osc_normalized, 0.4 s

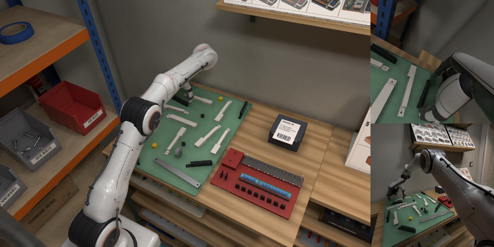R 779 126 940, 2 4 -100, 23 97 5, 64, tips 21 8 177, 21 125 178, 9 62 105, -14 57 94, -30 55 85. Base. Camera -86 -450 1801, 58 38 -71, 47 -88 -9

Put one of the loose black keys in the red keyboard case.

[0.000, 0.001, -0.056, 0.000, 0.000, 0.000, 0.05, 0.000, 0.000, 0.000, 0.000, 0.000, 0.000, 0.000, 0.000, 0.000, 0.000, 0.000, 0.000, 0.000, 0.000, 0.000, 0.000, 0.000, 0.000]
